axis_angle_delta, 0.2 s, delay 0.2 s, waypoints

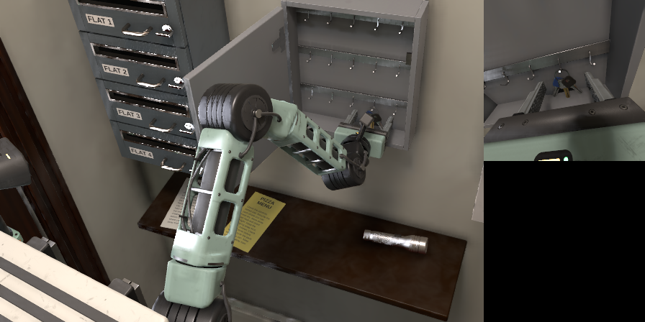R 912 -159 1306, 98 13 -14, 13 -99 -1, 76. Camera -153 -586 2272, 57 45 -69, 53 -84 -12

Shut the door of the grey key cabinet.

position: -1.7 -0.3 0.2; rotation: -0.02 -0.93 -0.36 0.2; gripper: 3.6
